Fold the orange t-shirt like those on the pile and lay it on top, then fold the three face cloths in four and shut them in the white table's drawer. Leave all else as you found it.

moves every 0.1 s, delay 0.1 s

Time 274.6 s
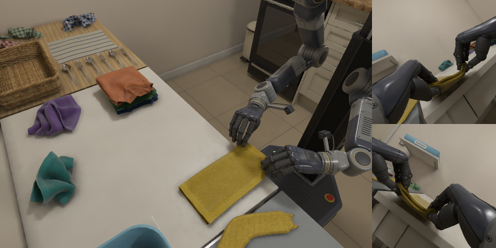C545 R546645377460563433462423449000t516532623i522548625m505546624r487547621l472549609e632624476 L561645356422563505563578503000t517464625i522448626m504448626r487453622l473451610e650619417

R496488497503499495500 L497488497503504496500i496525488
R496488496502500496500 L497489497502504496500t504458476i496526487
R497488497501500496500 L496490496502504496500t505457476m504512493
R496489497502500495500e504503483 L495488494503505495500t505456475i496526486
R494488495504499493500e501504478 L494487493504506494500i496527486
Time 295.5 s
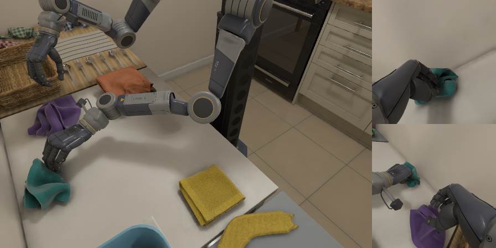C545 R395611416511598484449491415030t515524624i521569626m504569625r487570622l472572609e435611498 L403647359458579454552562559004t515464625i521443626m504446626r487443622l473441609e516614385

Lt500493499i500506499m500507499r500506500l500505500
Lt500493499i500505499r500506500l500505500
Li500504500r500506500l500505500
Lt499494500i500504500l500504500
Lt499493499i500505499l500503500
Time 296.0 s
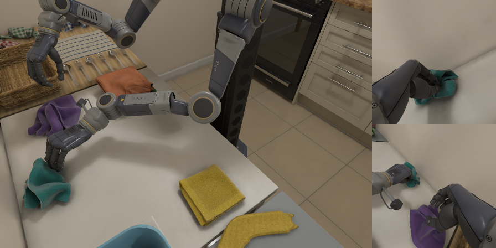C545 R395611416511598484449491415030t515524624i521569626m504569625r487570622l472572609e435611498 L403647359459579454552562559000t516459625i521448626m503451627r487452622l473449609e516614385

Lt500488496i500506498m501505498
Lt503469486i498517493m501509495
Lt506455474i497525487m502513492
Lt507454471i496528485m502512492
Lt507458473i495526486
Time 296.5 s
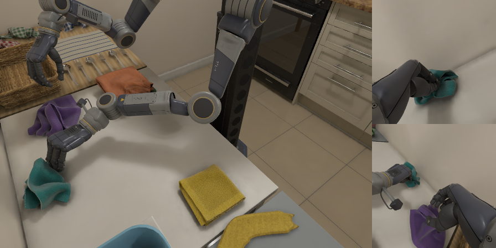C545 R395611416511598484449491415030t515524624i521569626m504569625r487570622l472572609e435611498 L403647359459579455552562559000t514451624i523449626m503455624r487453622l473451609e516614385

Li496526486
Lt508462475m502511493r500499500
L500498501501500498500t505477487i498513494m501502497r500492501l498493501
L500498501503500497500t502508500i499492500m500482503r499480501l497480502
L500497501504500497500t501529502i500476500m499473503r499474501l499472500
L500497501504500496500t500534502i498476499m499472501r500475500
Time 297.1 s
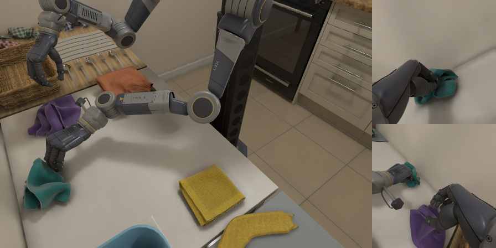C545 R395611416510598484449491415030t515524624i521569626m504569625r487570622l472572609e435611498 L403647359460581456554559560000t515449622i524447626m504451624r487446623l471444610e515614385

L500497502504500496500t500530501i498480499m501482499r501486499
L500498502504500496500m501491498r501493499l501493499
L500499502504500496500t500506500i499497500r501498499
L500499501505500496500m500498500
L500499501505500496500
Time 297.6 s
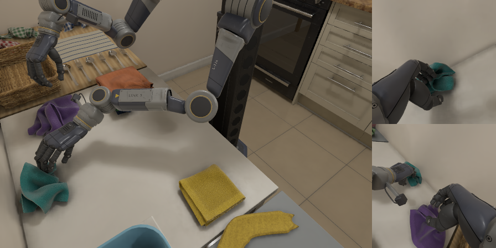C545 R395611416510598484449491415030t515524624i521569626m504569625r487570622l472572609e435611498 L402646360467587463558550565047t515484624i521422625m504423625r487422622l472420609e514612384

L500499502504500496500
L501500502504500496500
L501500502505500496500
L501501502505500496500e494493496
L501501502505500496500
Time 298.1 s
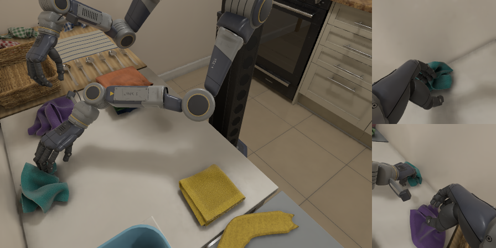C545 R395611416510598484449491415030t515524624i521569626m504569625r487570622l472572609e435611498 L402646361474592471561539569048t515485625i521422626m504422625r488422622l472419609e511610384

L502502501505500496500
L501502501504500496500
L501502500503500497500
L500503500503500498500
L500504500503500498500
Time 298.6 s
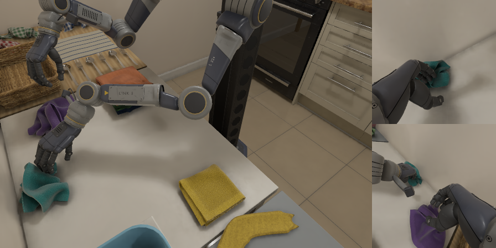C545 R395611416510598484449491415030t515524624i521569626m504569625r487570622l472572609e435611498 L403648362481596478564529571048t515485625i521422626m504422625r488422622l472419609e509608382

L500504500502500498500
L501504500502500498500
L501505500502500498500
hold
hold
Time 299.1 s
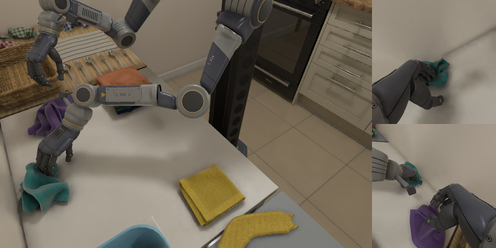C545 R395611416510598484449491415030t515524624i521569626m504569625r487570622l472572609e435611498 L403650362484597482565524572049t515485625i521422626m504422625r488422622l472419609e507607383

Lr500499500
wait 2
L501502499t500495500i500505500m500504500r500504500l500504500
L500502499500500501500m500505500r500505500l500505500
L500502499499500501500t500495500i500505500r500505500l500505500
L500503499499500501500t500495500i500506500m500505500r500505500l500505500
L500503499499500501500t500496500i500506500m500505500r500505500l500505500
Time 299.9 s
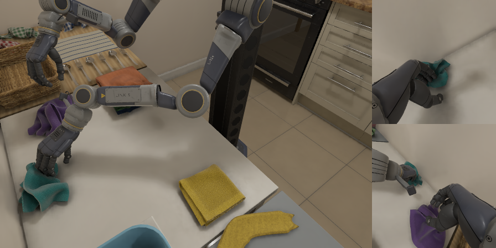C545 R395611416510598484449491415030t515524624i521569626m504569625r487570622l472572609e435611498 L402651361483597481565525572039t515480625i521426626m504426625r488426622l472424609e507607383

L500503499499500501500t500495500i500506500r500505500l500505500
L501503499499500501500t500495500i500506500m500504501r500505500l500505500
L501504499t500495500i500506500m500504501r500505500l500505500
Lt500495499i500507499m500505500r500505500l500505500
L500503499t500495500i500507500m500506500r500505500l500505500
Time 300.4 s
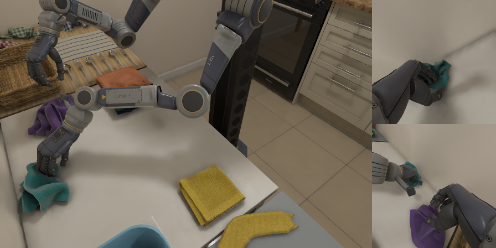C545 R395611416510598484449491415030t515524624i521569626m504569625r487570622l472572609e435611498 L401651360481596479564528571026t515473625i521433626m504432626r488434622l472432609e507607383

L500504499t500495500i500507500m500506500r500505500l500505500
Li500507499m500505500r500505500l500505500
L501504500t500495500i500508499m500505500r500505500l500505500
L501505500t500495500i500509499m500506500r500505500l500505500
L501505500t500495500i500502499m500505500r500505500l500505500
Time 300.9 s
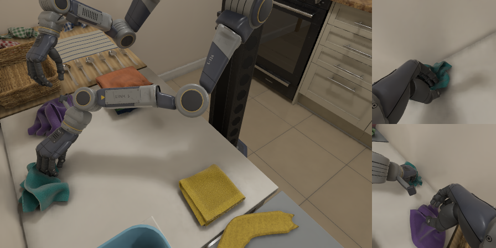C545 R395611416510598484449491415030t515524624i521569626m504569625r487570622l472572609e435611498 L400651359481596479564528571012t515467625i521439626m504440625r488441622l472439609e507607383

Lt500495500m500506500r500505500l500505500
L502506500t500495500m500506500r500505500l500505500
L502506500t500495500m500506500r500505500l500506500
Lt500494500m500507499r500505500l500506500
Lt500493500i500499501m500502499r500505500
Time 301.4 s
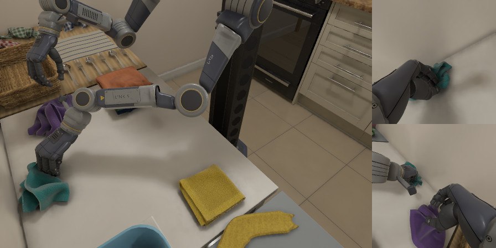C545 R395611416510598484449491415030t515524624i521569626m504569625r487570622l472572609e435611498 L400651359481596479564528571002t515460625i521440625m504446626r488449622l472447609e506607383

Li500499500
Lt501491496i500504499m501505498r500499500l500499500
Lt503474488i499515495m501511496r500500499l501500500
Lt505461477i499523491m501516494
Lt505462475i499524489m501515492r500501500l500501500
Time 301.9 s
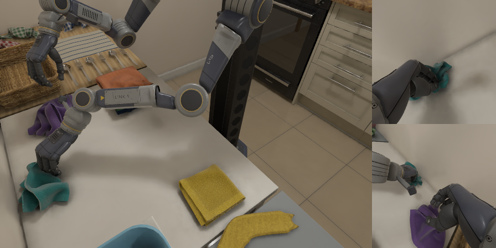C545 R395611416510598484449491415030t515524624i521569626m504569625r487570622l472572609e435611498 L400651359481596479564528571000t516449623i521441625m504450625r488452621l473450609e506607383

L502505500m501513493
hold
hold
hold
Lt507467477i500526488m502509495
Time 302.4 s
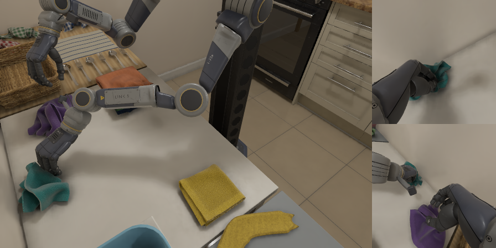C545 R395611416510598484449491415030t515524624i521569626m504569625r487570622l472572609e435611498 L400651359481596479564528571000t514445621i519440626m504455624r488452622l472451609e506607383

L503503500
L505498500500500500500
L506492501t507473480m501503497
L507484500499500500500t507479484i497518491
L508481501499500501500m501503498
